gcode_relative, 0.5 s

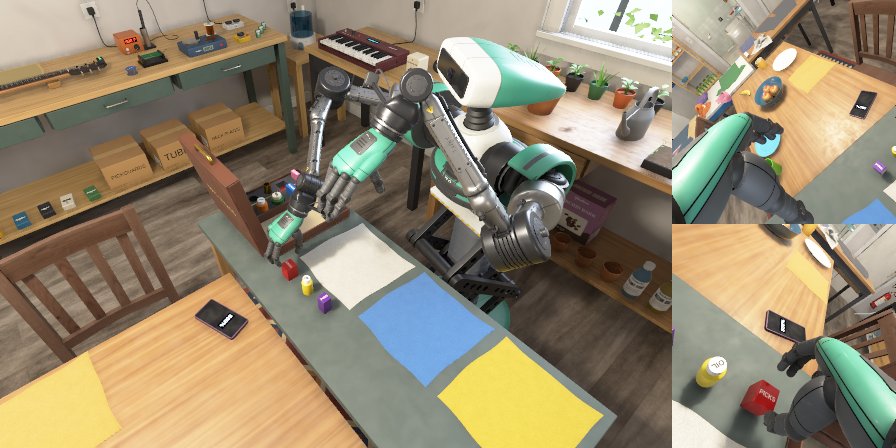R 600 -95 867, 2 -3 -100, 98 19 1, 52, tips 15 13 124, 24 80 125, 6 81 125, -10 40 66, -21 39 60. L 534 174 1244, 0 -1 -100, -100 0 0, 96, tips 15 12 123, 21 -106 124, 4 -106 125, -13 -107 122, -28 -104 102. Base. Camera 807 680 1717, -31 -66 -68, -89 46 -4

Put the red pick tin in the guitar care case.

T1 G91 G1 X0.6 Y0.0 Z-31.1 A1.3 B-0.1 C-0.4 S52.0
